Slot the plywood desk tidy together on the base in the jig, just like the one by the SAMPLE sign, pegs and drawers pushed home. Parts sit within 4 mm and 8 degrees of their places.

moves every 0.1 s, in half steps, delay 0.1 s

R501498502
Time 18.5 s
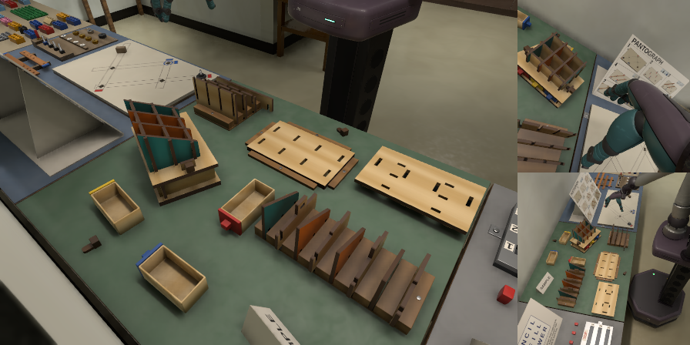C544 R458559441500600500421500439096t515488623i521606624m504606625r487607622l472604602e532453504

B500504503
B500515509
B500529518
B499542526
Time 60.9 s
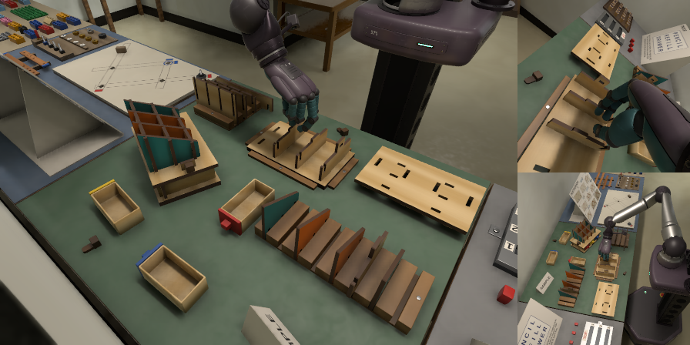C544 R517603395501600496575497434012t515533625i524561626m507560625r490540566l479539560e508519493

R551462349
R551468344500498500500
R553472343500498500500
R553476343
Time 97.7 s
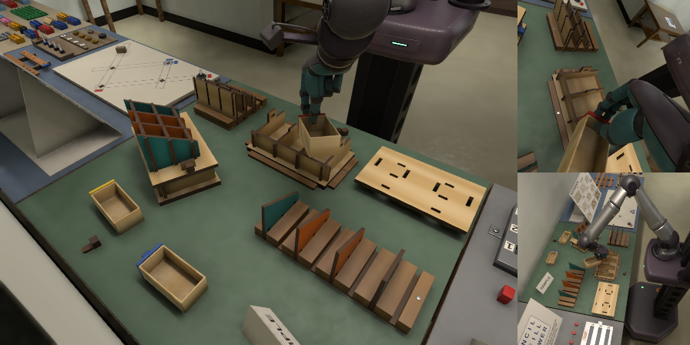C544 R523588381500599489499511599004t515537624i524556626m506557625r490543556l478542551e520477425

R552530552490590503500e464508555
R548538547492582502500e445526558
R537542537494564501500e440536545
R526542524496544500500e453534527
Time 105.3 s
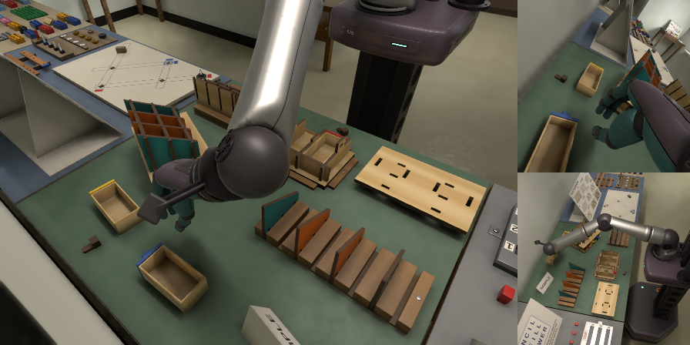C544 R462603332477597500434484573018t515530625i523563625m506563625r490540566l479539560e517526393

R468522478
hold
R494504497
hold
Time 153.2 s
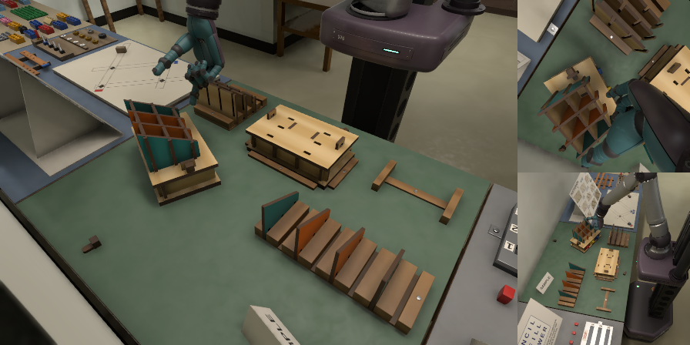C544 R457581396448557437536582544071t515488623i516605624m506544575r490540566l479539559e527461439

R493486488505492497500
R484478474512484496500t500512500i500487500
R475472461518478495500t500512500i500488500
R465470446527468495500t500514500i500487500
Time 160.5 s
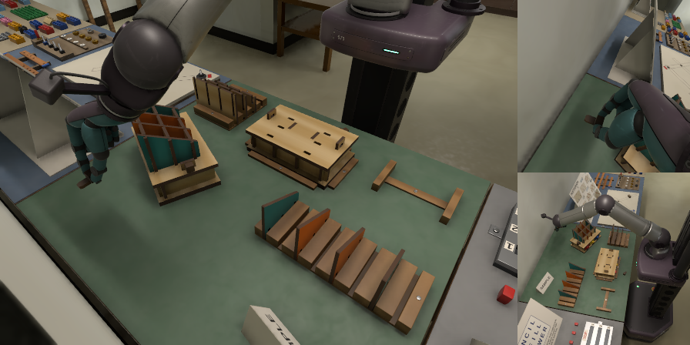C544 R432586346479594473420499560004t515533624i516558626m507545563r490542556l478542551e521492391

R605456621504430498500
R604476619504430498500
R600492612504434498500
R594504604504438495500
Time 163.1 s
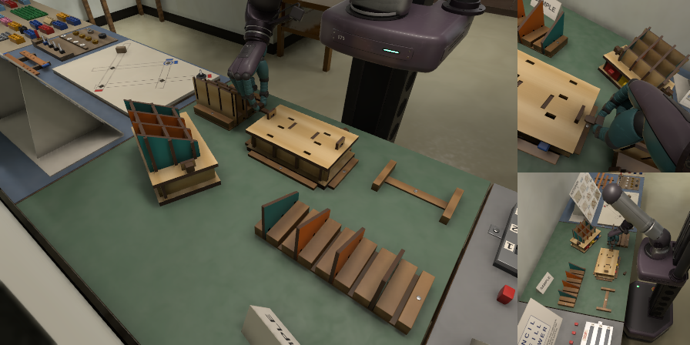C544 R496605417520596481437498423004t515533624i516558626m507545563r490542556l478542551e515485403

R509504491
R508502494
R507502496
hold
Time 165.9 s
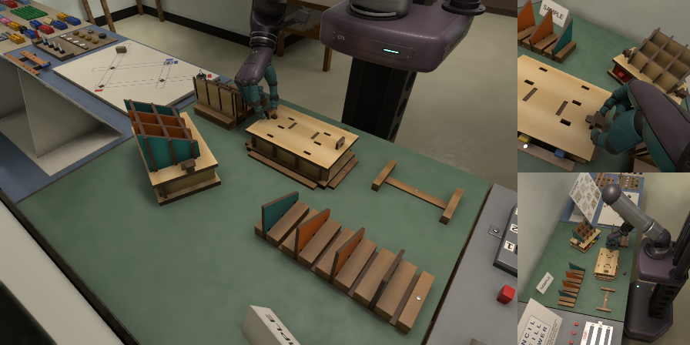C544 R501606413525594477437498422018t515523624i515568626m506543570r490540563l478540557e514486403

Rt500499501m500500502r500500502
Rt500500501m500500502
Rt500501501m500500502l501500501
Rt500501500m500500502
R500496500t500501500
R501480502t500502500
R501458502e535462506
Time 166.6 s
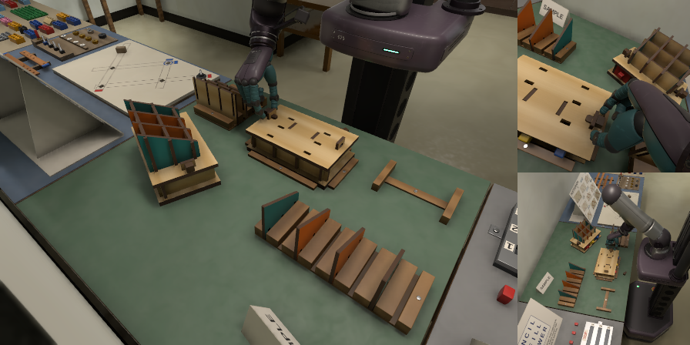C544 R501606413525594478437498422018t515523625i515568626m506543574r490540566l479540559e514486403

R501442502t500503500
R503440501
R503456501
hold
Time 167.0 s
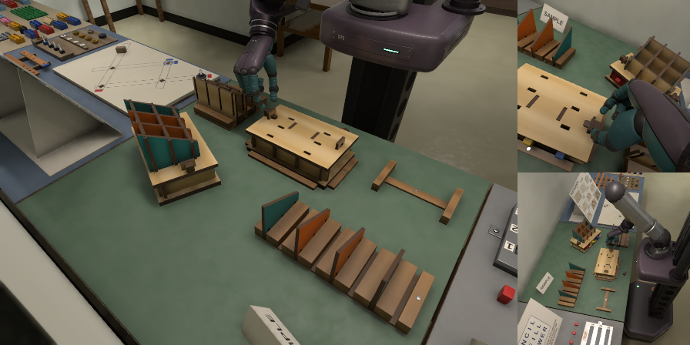C544 R501599413525594478437498422015t515526625i515568626m506544574r490540566l479540559e521479404

hold
hold
hold
hold
B497505500
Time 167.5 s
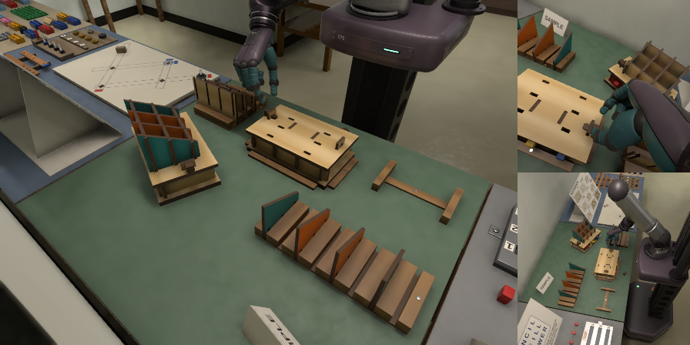C544 R501596413525594478437498422014t515526625i515568626m506544574r490540566l479540559e524476406

B491514500
B484525500
B478534501
B473542501
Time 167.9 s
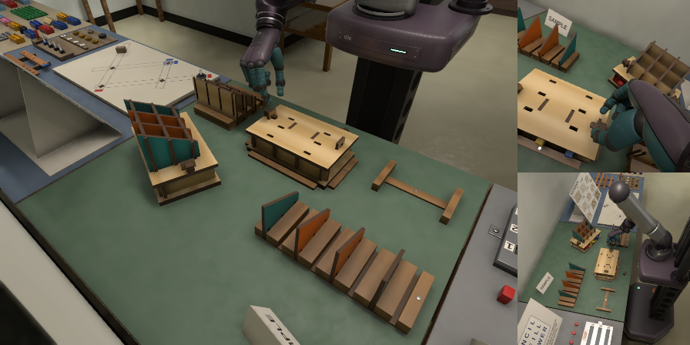C544 R507596412525594477437498422014t515526625i515568626m506544574r490540566l479540559e530476405

B469548501
B466552501
B464555501
B463556501
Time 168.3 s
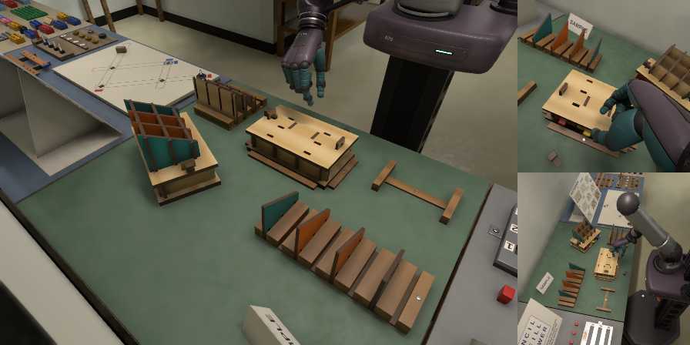C544 R531596409525594478438498422014t515526625i515568626m506544574r490540566l479540559e553476402

B464555501
B467551501
B470547500
B474540500
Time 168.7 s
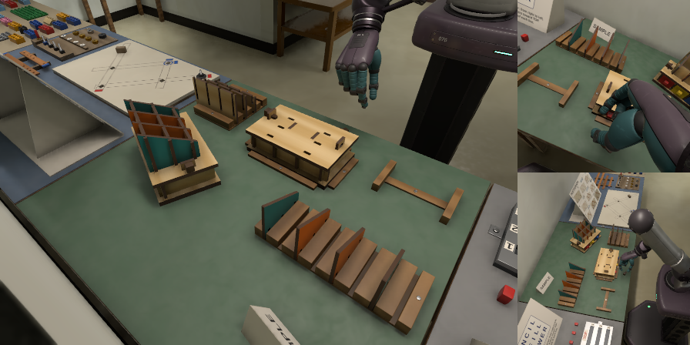C544 R559596406525594478438498422014t515526625i515568626m506544574r490540566l479540559e581476399

B479532501
B485523501
B491514500
hold
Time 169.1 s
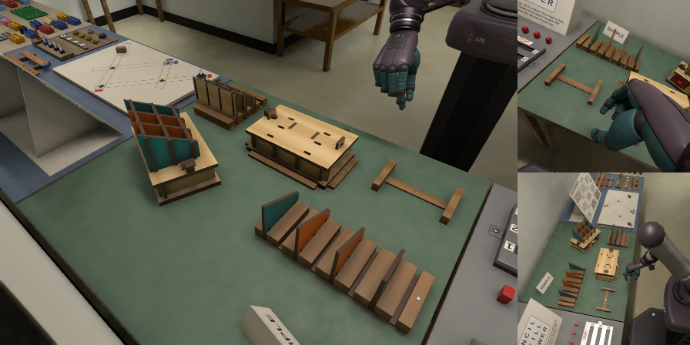C544 R577596404525594478438498422014t515526625i515568626m506544574r490540566l479540559e599476397

hold
hold
hold
hold
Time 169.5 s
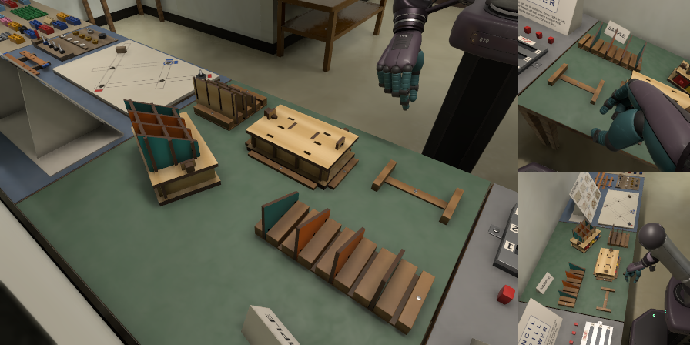C544 R577596404525594478438498422014t515526625i515568626m506544574r490540566l479540559e600476397

hold
hold
R489506506502506504500
R475512509506512508500
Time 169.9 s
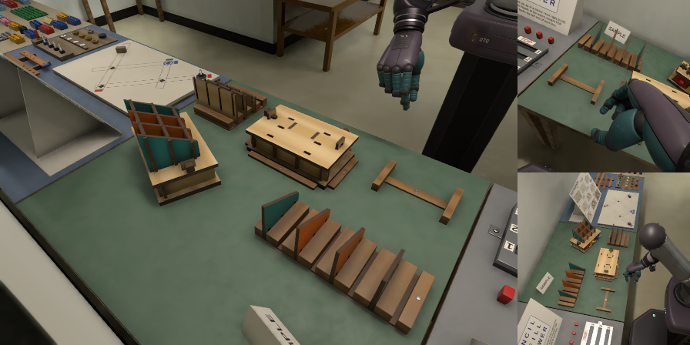C544 R577596404525594478438498422014t515526625i515568626m506544574r490540566l479540559e600476397

R452524516513520511500
R432536520518528517500
R410548527525538521500
R400558528528544524500e490554447
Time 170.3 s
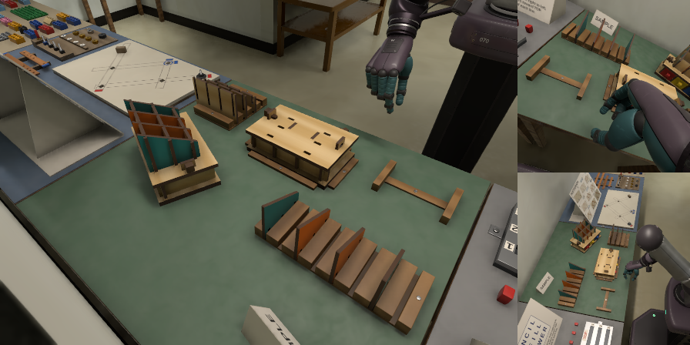C544 R569600407517597482430499429014t515526625i515568626m506544574r490540566l479540559e599478395

R401560527529544521500e493562440
R411558524528538519500e496566441
R433550519521530514500e497558452
R456538514515520510500
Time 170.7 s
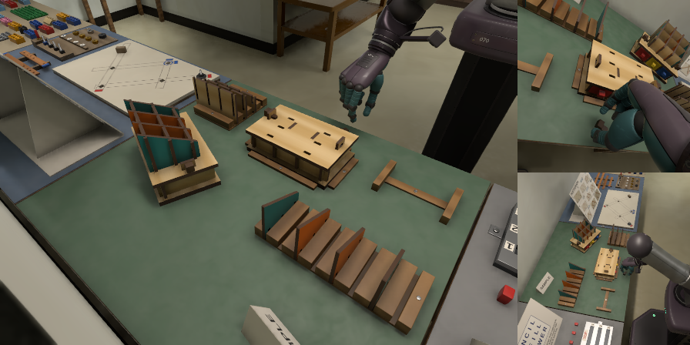C544 R553610411504600495416500446014t515526625i515568626m506544574r490540566l479540559e597487387

R475524509
hold
hold
hold
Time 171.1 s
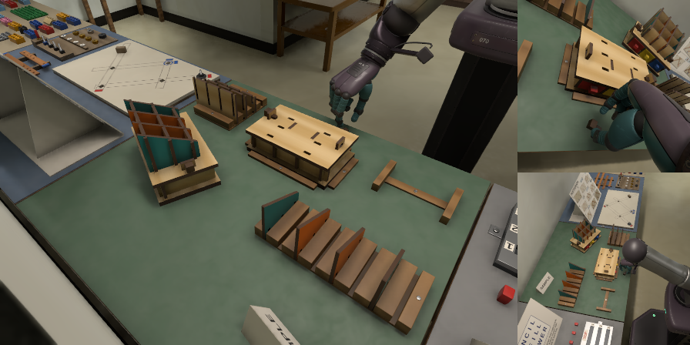C544 R549614412500600499412500452014t515526625i515568626m506544574r490540566l479540559e596492383

hold
R501500502
hold
hold
R501500502
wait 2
R499516503500502500500
R499532503503504501500
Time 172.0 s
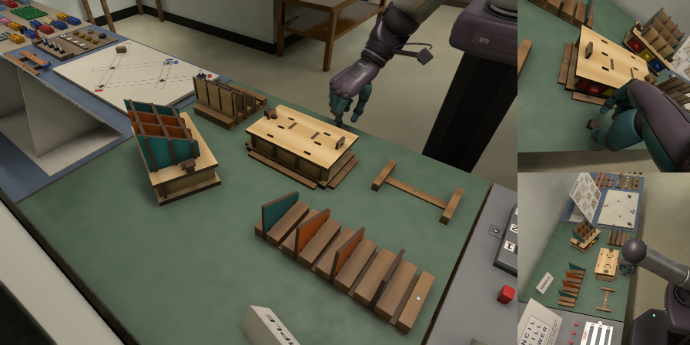C544 R549614412500600499412500452014t515526625i515568626m506544574r490540566l479540559e596493383

R499542503
R498542501
R500530500
hold
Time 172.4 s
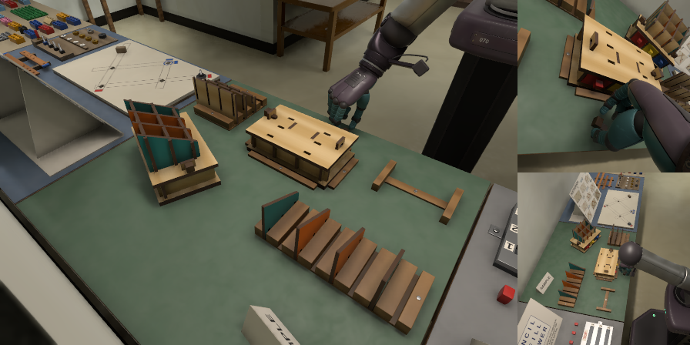C544 R548619412500600501411500454014t515526625i515568626m506544574r490540566l479540559e594498380

hold
Rt500506500i500494500
hold
Rt499506500i500493500
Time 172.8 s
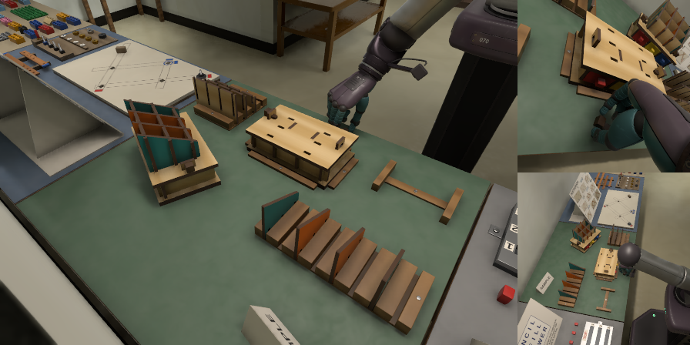C544 R548621412499600501411500454011t515529625i515566626m506544574r490540566l479540559e593501380

Rt500506499i501492499
Rt500506499i501492499
Rt500501499i500497499
Rt500506498i501492498m500500499
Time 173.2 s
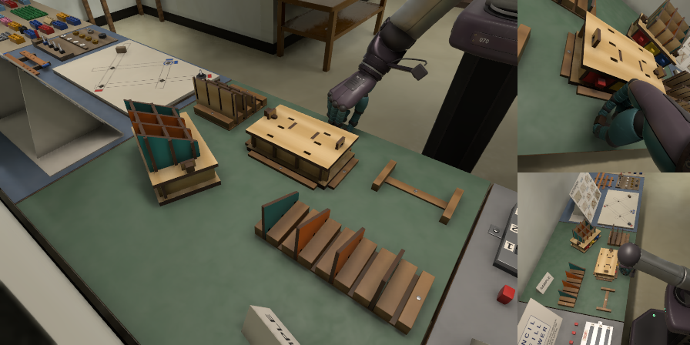C544 R548621412499600501411500454004t515533625i515561626m506544574r490540566l479540559e593501380

Rt501511497i502487496m500500497r500500497l500500498
Rt502515495i503484494
Rm500500497l500500497
Rt502515495m500500497r500500497
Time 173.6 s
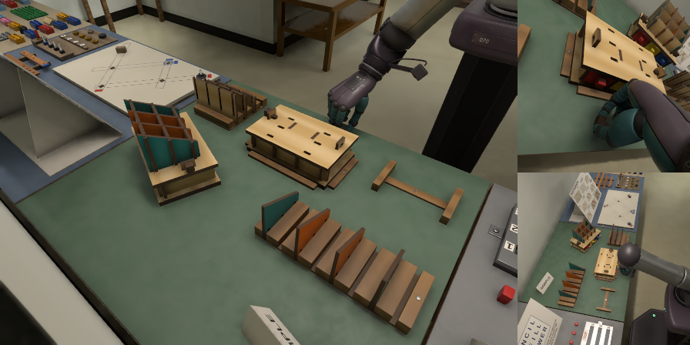C544 R548622412499600501411500454003t515534624i516559626m506544571r490540563l479540557e593501380

Rm500500497l501501498
Ri502485495m500500497r500500497l501501498
hold
Rm500500497r500500497l500500498
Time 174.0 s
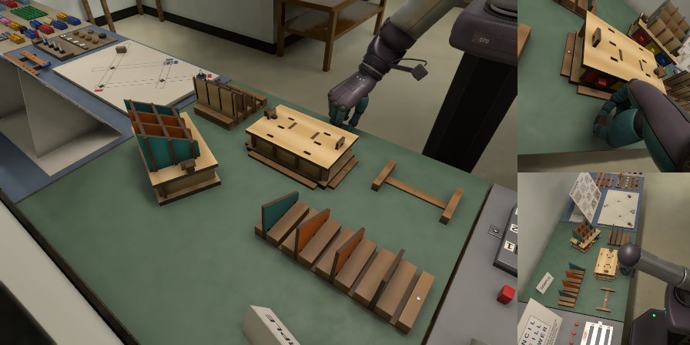C544 R548622412500600501411500454003t515534624i516559625m507544568r491540560l479540554e593501380

R501496502
R499482503m500500497r499501497l500500498
R500462500e517462511
R499438494497498499500e533436519
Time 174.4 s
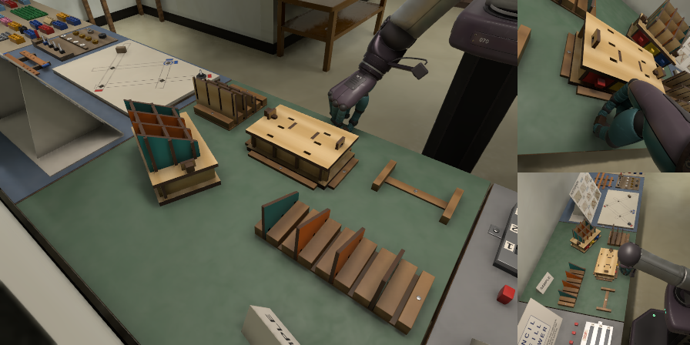C544 R548620412500600501411500454003t515534624i516559626m507544565r490541557l479541552e594500380

R498420479497492499500m500501498r500501499l500501499
R495408444496480500500
R491406410495468498500
R489416377494458497500r500502499e567416537
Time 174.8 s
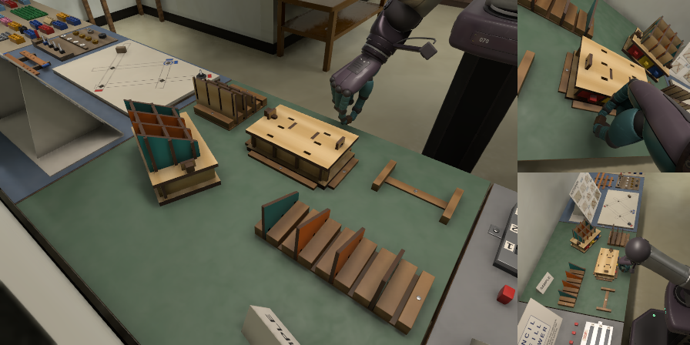C544 R548608407500600499414499448003t515534624i516559626m507545563r490542556l478542551e600488384

R485434361494452497500e550444526
R486470367494454497500e522482504
R489502384494462497500e498514488
R492530421495474498500
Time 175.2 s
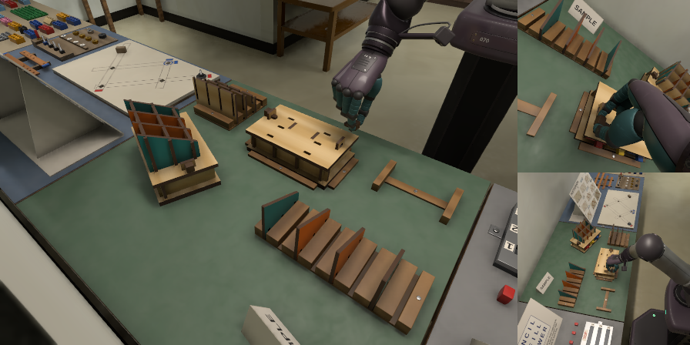C544 R546599386502600496430499429003t515534624i516559626m507545563r490543556l478542551e609478388

R496540454495484498500
R499534480
hold
hold
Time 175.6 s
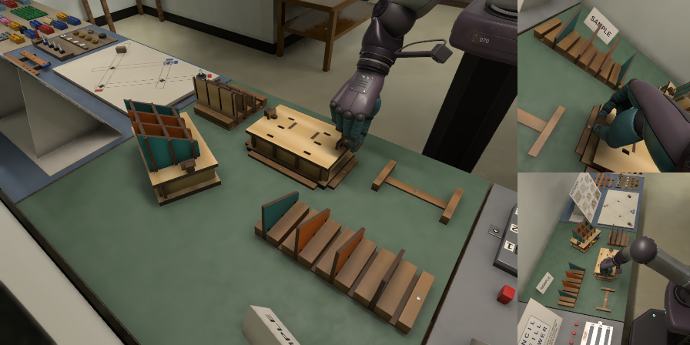C544 R545605378504600494436498423003t515534624i516559626m507545563r490543556l478542551e606483385

hold
hold
R497500504
R497502506
R493502508
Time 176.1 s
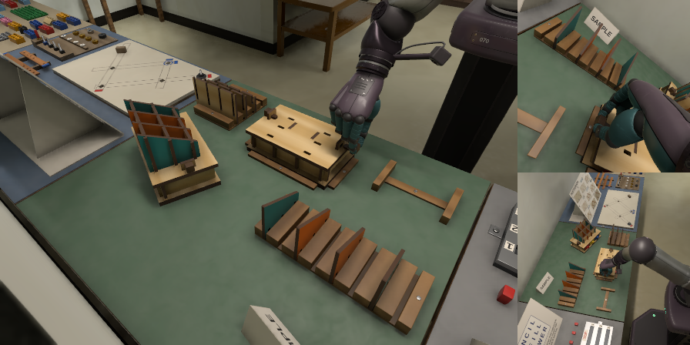C544 R545605378504600494437498423003t515534624i516559626m507545563r490543556l478542551e605484384

R493500508
R495500507
R497500506
R497498504
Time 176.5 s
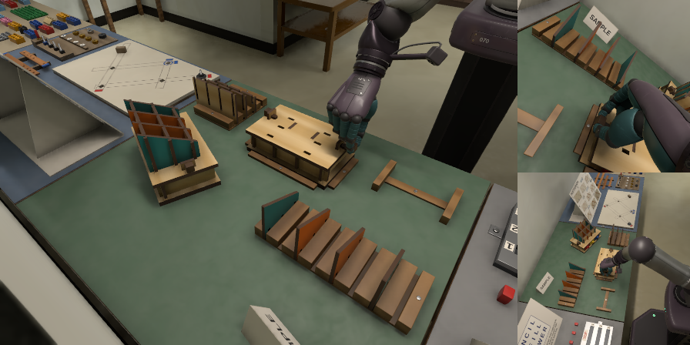C544 R544606379504600494437498423003t515534624i516559626m507545563r490543556l478542551e604484385

R499496503
R499496503501500502500
R499500503502500504500
hold
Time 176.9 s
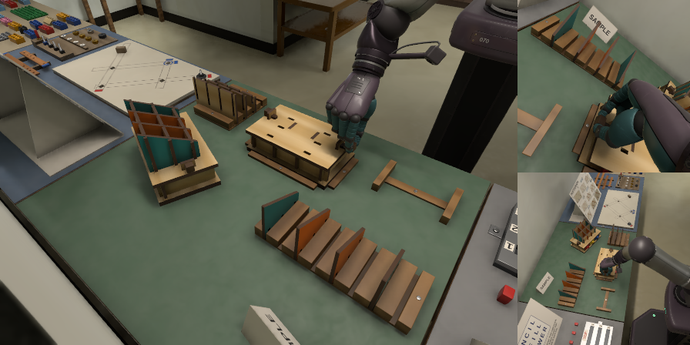C544 R543605379504600494437498423003t515534624i516559626m507545563r490543556l478542551e604484385

hold
hold
hold
R498500505504500503500
R495500507506500506500
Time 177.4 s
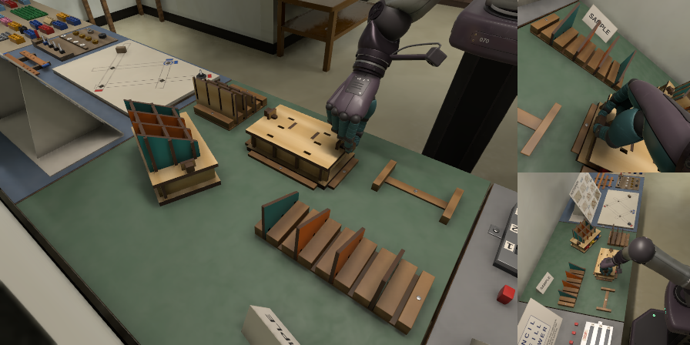C544 R543606379502600495437498423003t515534624i516559626m507545563r490543556l478542551e604484384

R491500509506500508500
R491500509
R489500510
R491500509501500502500
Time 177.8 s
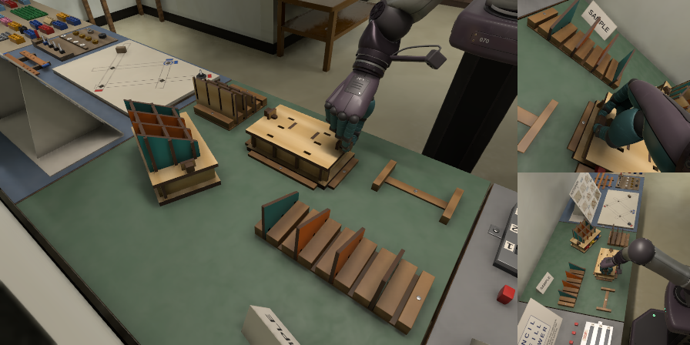C544 R542606380499600498437498423003t515534624i516559626m507545563r490543556l478542551e605485383

R491500509
Rt502512497i502489497
Rt501504499i501496499
Rt500499500i500501500
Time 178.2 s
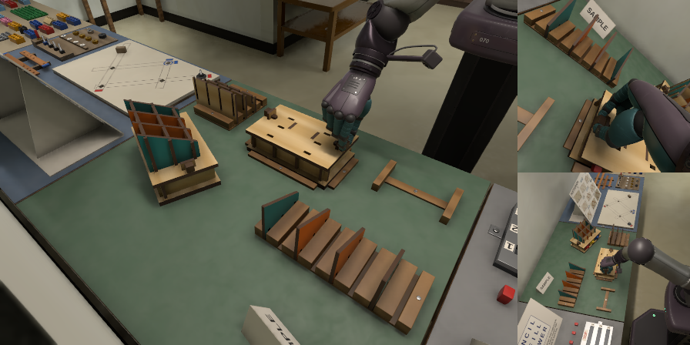C544 R540606381499600498437498423003t515534624i516560626m507545563r490543556l478542551e604485384

Rt499497500i499503500
Rt500495500i499505500
Rt500493500i499507499m500499505r500498504l500500503
Rt500495500i500505499m500499504l500499503
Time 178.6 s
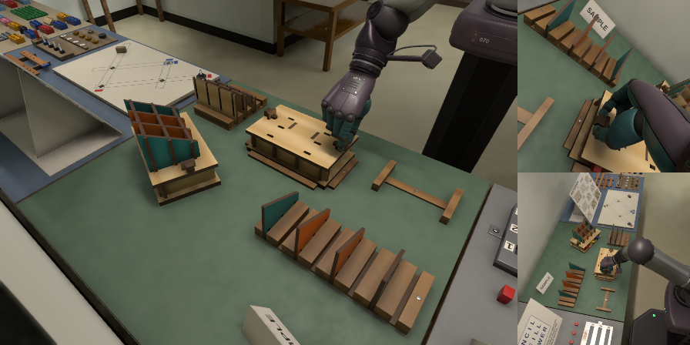C544 R540606381499600498437498423010t515530624i515564626m507545563r490543556l478542551e604485384

Rt500498500m500499508r500498507l501498506
Rm500500504r500499504
R499498503m500501504r500500504l500500503
Ri500499500m500500502r500500502l500500502
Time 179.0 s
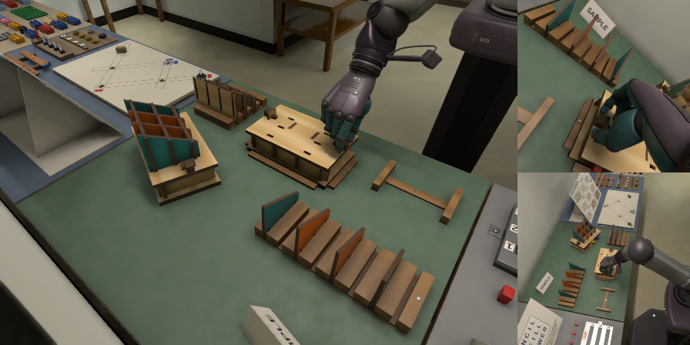C544 R540606381499600498437498423014t515526624i515568625m507544570r490541563l479540557e604485384

Rm499500502r500500502
Rm499500502r500500502
Rm500500502l500499501
Rm500500502r500499501
R501498502
R501488502
R501478502
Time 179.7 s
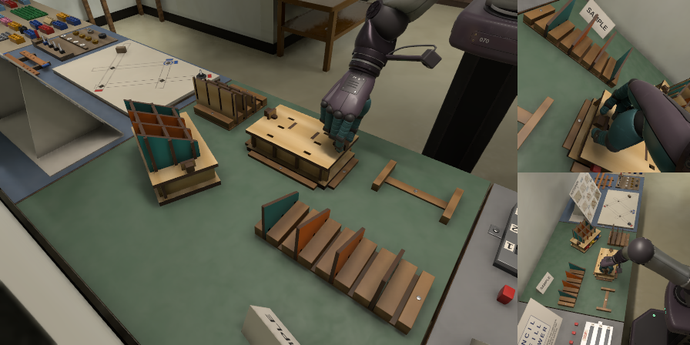C544 R540606381499600498437498423014t515526624i515567625m506544574r490540566l478539559e604485384

R501478502
hold
hold
hold
